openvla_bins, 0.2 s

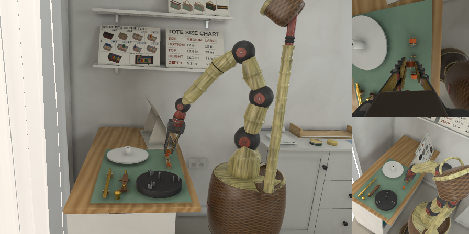R -39 184 1728, -27 89 37, 96 22 17, 25. Camera 714, 5 -97 -26

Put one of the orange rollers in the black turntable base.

124 118 110 127 119 126 29
